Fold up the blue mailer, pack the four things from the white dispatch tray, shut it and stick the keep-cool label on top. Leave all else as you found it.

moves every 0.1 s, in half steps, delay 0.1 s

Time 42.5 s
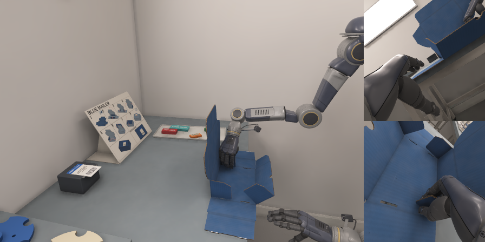C520 R556646486499600500453499412000t511536625i520548624m504548623r488547621l477547608e639589495 L582654401429561534557579477096t515512623i521394624m504393625r487393622l472397603e676584361

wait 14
L484544501
L469580504
L456564512500502500500
L451532513
L451506513
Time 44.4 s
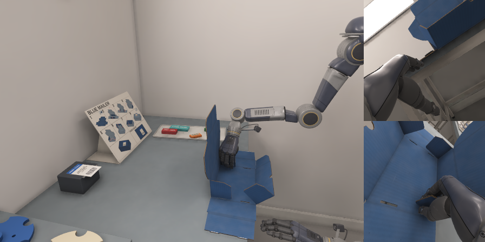C520 R556646486499600500453499412000t511536625i520548624m504548623r488547621l477547608e639589495 L576666403429561535557579477096t515512623i521394624m504393625r487393622l472397603e662592369

L455484513
L470460512
L487442512
L497434523501502498500
L501436534503504495500
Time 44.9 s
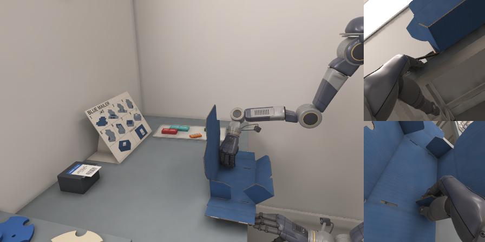C520 R556646486499600499453499412000t511536625i520548624m504548623r488547621l477547608e639589495 L568657406429562535557579477096t515512623i521394624m504396625r488393622l472397603e667589365

L506438537504510488500m500497500
L511442537506516483500
L509462531515524479500i501496499
L504478522524528479500m500501500
L504472522520504487500i502496499
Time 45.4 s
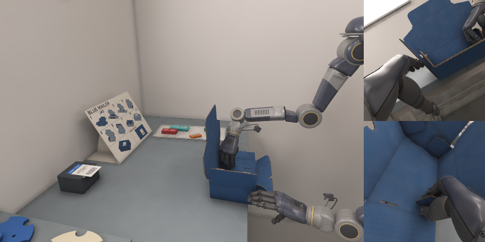C520 R556646486499600499453499412000t511536625i520548624m504548623r488547621l477547608e639589495 L571643415446568550565571474096t515512623i520396625m504393625r487393622l472397603e668583352

L507458526509474496500e548494533
L506458532503458499500i502497499e566498564
L504462538501456498500e561500584
L486464533499472493500e533502564
L465464525498502486500i501499500
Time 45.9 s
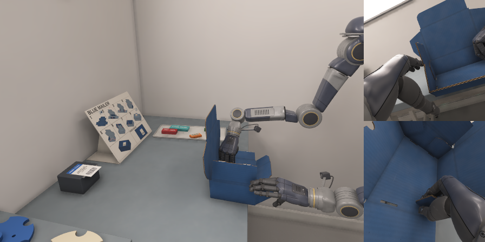C520 R556646486499600499453499412000t511536625i520548625m504548623r488547621l477547608e639589495 L572633423437567540572569499096t515512623i521393624m504394625r487393622l472397603e681583367

L452470521497518483500
L446476518498518481500i501501500
L447484521498512481500
L448492523497506483500i502501501
L459502529488508479500t500496501i502501501
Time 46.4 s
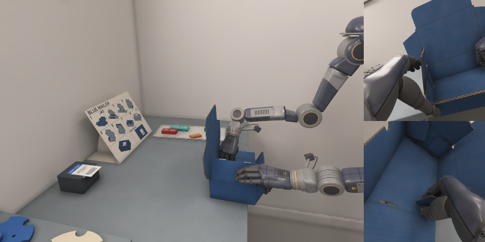C520 R556646486499600499453499412000t511536625i520548625m504548623r488547621l477547608e639589495 L561626428454577544582556489096t514516622i521393623m504394625r487393622l472397603e671588368

L477512538476514472500t501494502
L485512530471510470500t502492503i501503501
L487510513471502470500t503492503i501504501
L486510502471498472500t503491503
L488512496471496472500t503492502
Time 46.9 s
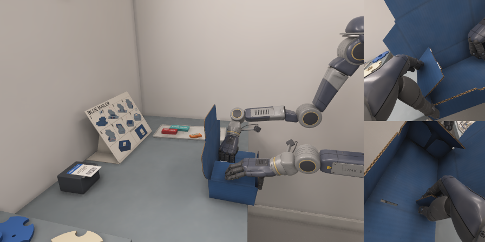C520 R556646486499600499453499412000t511536624i520548625m504548623r488547621l477547608e639589495 L557628433475592530591533475096t514515622i522394624m504394625r487393622l472397603e663593378

L489510495477496479500t502493502
hold
Li499497499
Lt499494502i499496499
Lt499494501i499495498
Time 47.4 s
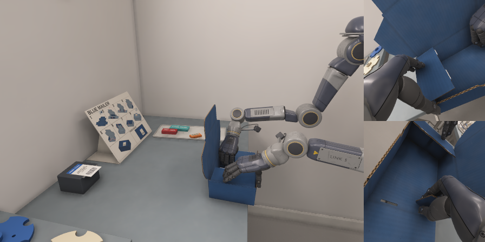C520 R556646486499600499453499412000t511536624i520548625m504548623r488547621l477547608e639589495 L556628432486598516595518473096t517512623i522398625m504393625r487393622l472397603e655595381

Lt498494501
Li499497499m500502501
Lt497496500i499500500
Lt497497500i500501501
Lm500503502
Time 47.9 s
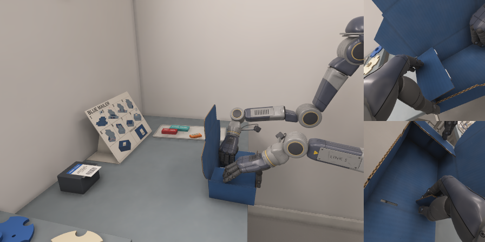C520 R556646486499600499453499412000t511536624i520548625m504548623r488547621l477547608e639589495 L556628432486598516595518473096t516510623i521393624m504392625r487393622l472397603e655595381

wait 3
Lt498498500
Lt498497500
Lt498497501m500503501
hold
Lm499503500
hold
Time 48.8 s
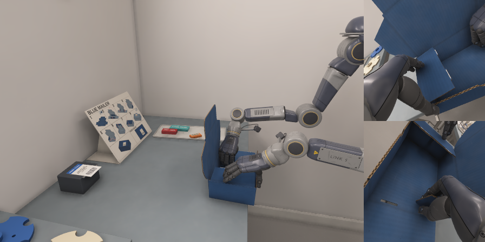C520 R556646486499600499453499412000t511536624i520548625m504548623r488547621l477547608e639589495 L556628432486598516595518473096t515511623i521396625m504393626r487393622l472397603e655595381

Lt498496500
hold
Lt499496500m500504501
L493506501489502486500
L486500502476508472500t499493503i500499500m500509501r500503500l500501501
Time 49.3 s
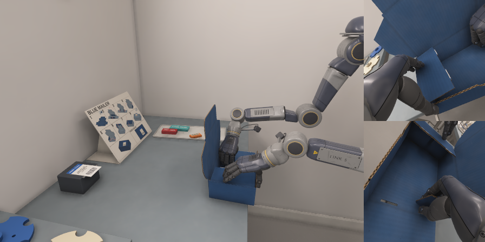C520 R556646486499600499453499412000t511536624i520548625m504548623r488547621l477547608e639589495 L556628432487598515595516473096t515510623i521396625m504393625r487393622l472397603e653595382

L482494500471512465500t499497501m500506501r500501500l500499500
L483494498474512462500t500492502i500501500m500507501r500504500l500502501
L486498493480520468500t501500500i500502501r500502500l500501501
L489504486488532479500i500503501m500505501r500501500l500501501
L491510482495542488500t501498501i500503501m500502501r500505500l500502501
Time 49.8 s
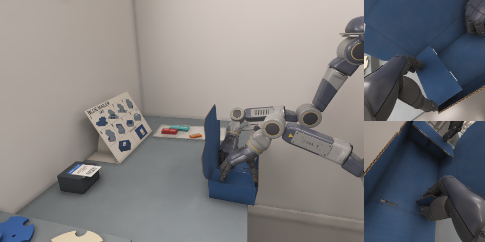C520 R556646486499600499453499412000t511536624i520548625m504548623r488547621l477547608e639589495 L552624431513599494590486458091t514505624i521397625m504400625r488397622l472399604e632595389

L490512479500548496500t501490501i500506501m500502500
L488516479502550501500t501481502i500509502m500504501
L487518480504548502500t501473500i500513502m500507500r500503500l500501501
L488520483508542506500t501478499i500512502m500507501
L492522485514534512500t500488498i500510500m500507500
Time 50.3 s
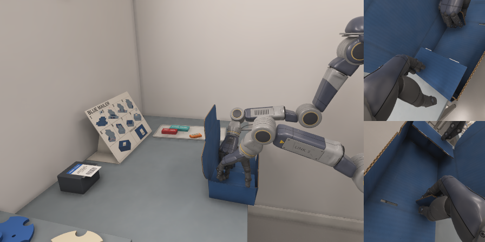C520 R556646486499600499453499412000t511536624i520548625m504548623r488547621l477547608e639589495 L549625427507599492563489423063t516484626i521406627m504404625r488402622l473403606e629594389

L498526486523524516500t499522499i500497498m500498500
L504532487533514519500t499523500i500499497m500501500r500506500l500503501
L508530506526504515500i500498497m500498500r500503500l500502501
L511524537510496507500i500500499
L512520551498504499500i500499501m500499501
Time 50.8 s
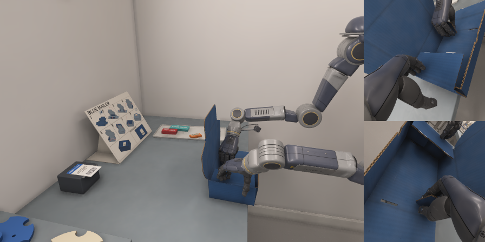C520 R556646486499600499453499412000t511536625i520548625m504548623r488547621l477547608e639589495 L549628428491598515551517416076t515499625i521407624m504408624r488407622l473405607e638596387

L511518546492522494500i500500501
L509516531490540493500
L507516521492554494500t500502499i500502500m501501501r500501500
L502514510492558498500t500493499i500506500m501505500r500505500l500504502
L492512503493558505500t500501500i500506500
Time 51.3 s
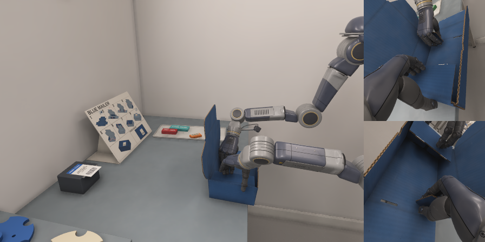C520 R556646486499600499453499412000t511536624i520548625m504548623r488547621l477547608e639589495 L551630437496599512521512403079t515500624i521408625m503406625r488407622l473405607e626594388

L487512500496560509500i500506500m500505500r500505500
L486510497496558509500i500504500m500506500r500505500l500505501
L488518496492542507500i500506501m500511501r500505500l500506501
L494534495484518505500m501505501r500505500l500506500
L498538495482504504500t500501500i501505500m501505500r500505500l500505500
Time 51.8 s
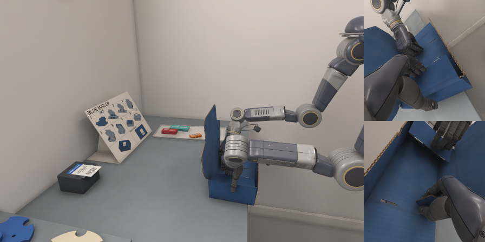C520 R556646486499600499453499412000t511536625i520548625m504548623r488547621l477547608e639589495 L548633437493599508474506404071t515501625i521415626m503415625r488415622l473414609e614590389

L498530495i500504500m501505500r500505500l500504500
L498522495t500495501i500501500m500502500r500504500l500503500
L498518495496500500500t501492501i500501500m500501500
L496516496493500501500t500492501i500501500m500501500r500502500l500502500
L496514496492500503500t500495500
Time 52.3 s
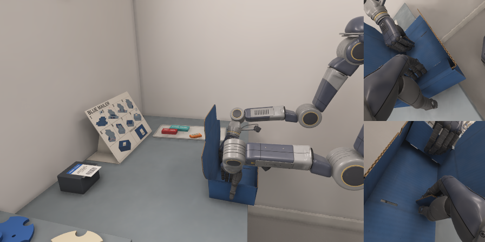C520 R556646486499600499453499412000t511536625i520548625m504548623r488547621l477547608e639589495 L548639435492600501473499404064t515498625i521419626m504419625r488421622l473419609e614590389

L497512496492500503500t500497500i500502500r500502500
L497510496492500503500i500502500m500502500l500501500
L497510496492500503500t500498500i500503500m500502500r500502500l500502500
L497510496492500503500m500502500r500502500l500502500
L497510496493500501500t500498500i500503500m500502500r500502500l500502500
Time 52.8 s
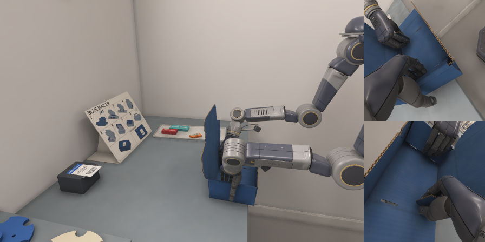C520 R556646486499600499453499412000t511536625i520548625m504548623r488547621l477547608e639589495 L547642433489599493473491404056t515492625i521420626m504421625r488423622l473421609e614590389

L497510496493500501500t500497499i500503499m500503499r500502500l500502500
L497508496r500502500l500502500
L495506497500500500500t500497500i500504500m500503500r500503500l500503500
L495504497503500499500t500496499i500506500m500505500r500506500l500505500
L495502497t500495499i500506500m500505500r500501500l500505500
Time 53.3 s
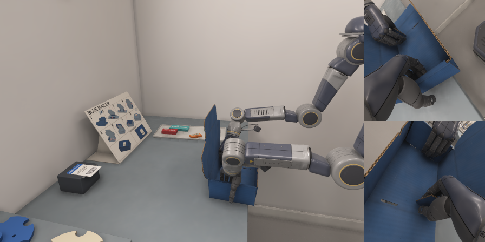C520 R556646486499600499453499412000t511536625i520548625m504548623r488547621l477547608e639589495 L547643432489599490473488404049t515488625i521424625m504424625r488426622l472425609e613589389

L493502496503498499500t500495499i500506500m500506500r500501500l500505500
L493502496504498500500t500495500i500506500m500506500r500501500l500505500
L495502497504500500500t500496500i500506500m500506500l500504500
L495502497503500499500t500495500i500506499m500506499l500505500
L494502495503500499500t500495499i500507499m500506499r500502500l500504500
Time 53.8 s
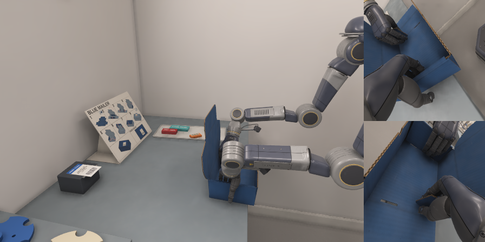C520 R556646486499600499453499412000t511536624i520548625m504548623r488547621l477547608e639589495 L546644432489599494473491404037t515481624i521429626m504429626r488429622l472432609e613589389

L492502494503500499500t500495499i500507499m500506499
Lt500495499i500508499m500506499
Lt500495499r500502499
L494502495500498500500t500496499i499508498m500506498
Lt500496499i499509497m500507498
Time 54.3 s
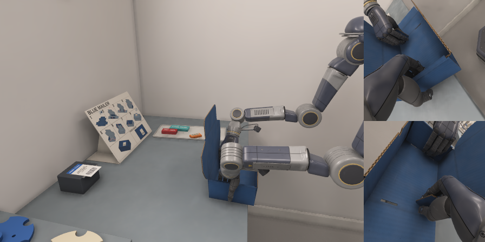C520 R556646486499600499453499412000t511536624i520549625m504549623r488547621l477547608e639589495 L546644432490599496473493404028t515474623i521431626m504431626r488431621l472436609e612589389

L495502493t500496499
Lt501496500i500509498
Lt501493499i500513498m500510498r500501500l500504500
Lt501492499
L496498494t500491498i499514497m500511498l500504500
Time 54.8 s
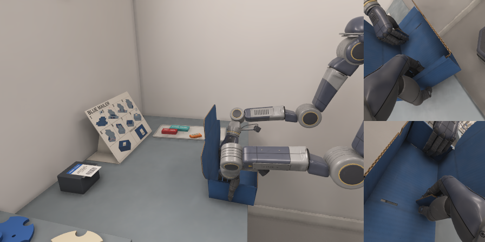C520 R556646486499600499453498412000t512536624i520549625m504549623r488547621l477547608e639589495 L546644432490599496473493404020t516469622i521433626m504433626r488432621l472437609e612589389

L496496494t501489497i499515496m500512497r500501500
L496494496t501488496i499515496m500511497
Lt501486496i499514496m500511497r500501500l501502499
L496494498t501485495i499514496m500510497r500501500
Lt501484494i500513496m500510497r500502500
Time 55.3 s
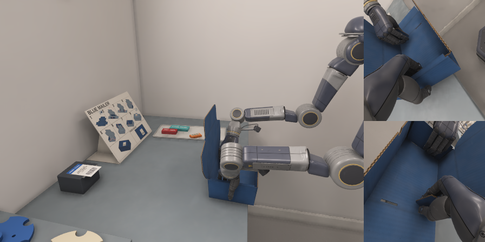C520 R556646486499600499453498412000t512536624i520549625m504549623r488547621l477547608e639589495 L546643431490599495474493404009t516465622i520441625m504441625r488433621l473441609e612589389

Lt501483494i500514496m500510497
Lt502482493i500513496r500502500
Lt502480492i499514495m501510497r500502500
L498500499t502477490i498516494m501511496
L498508499t502475489r500502500
L498516499t502474488i499517493m501512495r500502500
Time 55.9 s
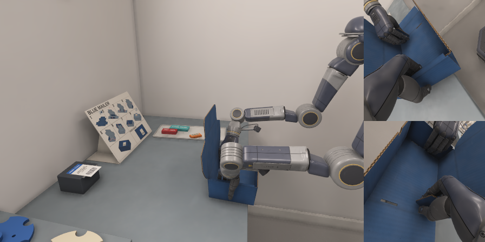C520 R556646486499600499453499412000t512536624i520549625m504549623r488547621l477547608e639589495 L545643431490599496474493404004t516464622i520445625m504444626r488437621l473441608e612589389

L498520499
L498524499t503472487i499518493m501512495r500503499
L501524498t502471486i496518492
Li497520491m500514494
hold
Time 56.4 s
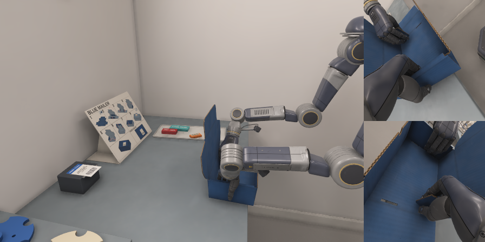C520 R556646486499600499453499412000t511536624i520549625m504549623r488547621l477547608e639589495 L545644432489599496474494404003t516464622i519445626m505445626r488440620l473441608e612589389

hold
R510530498t505524491i500489495m500498499l498500500
R508526497t501504499i500498499m500499500r500499500l499500500
R508524497t500499500i500501500m500501500r500501500l500501500
R508522497t500498500i500503500m500503500r500503500l500502500
R504518500t500498499i500505500m500505500r500505500l499504500 L502520496
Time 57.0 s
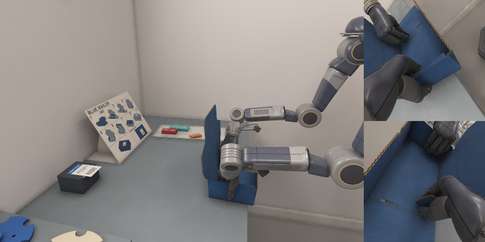C520 R556646486500600499453499412000t511533625i520548624m504549623r488548621l477547608e638589495 L545644432489599496474494404003t517464623i522446626m506445626r488440620l473441608e612589389

R504516500t501496500i500513502m500508501r500510500l498510501
R504512500t503487500i500524502m500516502r500515501l497519502
R502508501t504477499i500530501m500521502r500523501l496523502
R500506500t506473499i500531500m500520501l497523500
R500504500t507472499i500530498m500516501r499513500l497518499
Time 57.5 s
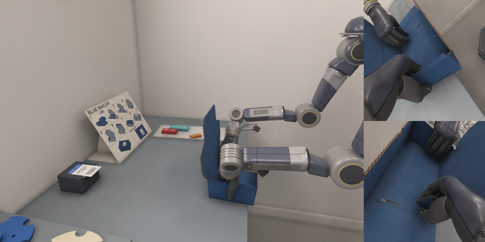C520 R556646486500600499454499411024t511528623i520568624m504567624r488568622l476568610e638589495 L545644432489599496474494404003t518464623i522446626m506445626r488440620l473441608e612589389

R500502500t505478499i501516499m500514500r499506500l498514498 L504518497
R498494499t503481498i501505501m500518500r499510500l498518497
R505466498t499492501i501504502m500525499r500516500l498522494
R514436498t497490502i500511502m500522500r501516501l499524490
R522418496t497492501i500514501m500515500r500522500l500513494
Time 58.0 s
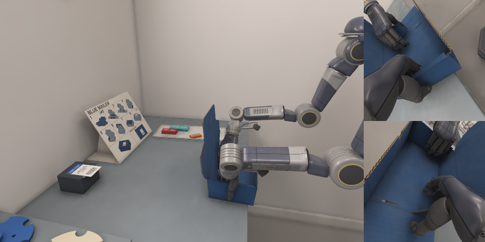C520 R557641486501600499454500411083t518495622i521591624m504596624r487588622l472599605e640589495 L545644432490599496474494404003t518464623i522446626m506446626r488440620l473441608e612589389

R527414491500504500500m500507501l500504498 L504516497
R528436485497520501500i500505499r500511499l499497502
R526462475496540503500
R527480469496552504500l500498501
R529488465497554505500
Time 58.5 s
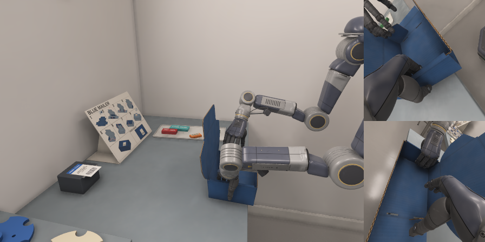C520 R564624482498600498436498423096t515488623i521605624m504607625r488607622l472605602e653594490 L545644432490599496474493404003t518464623i522446626m506445626r488440620l473441608e612589389

R527492464497556505500
R525494463496556507500 L504514497
R527494464496556507500l500499501
R527494464496556507500
R523498467496558507500l499500500
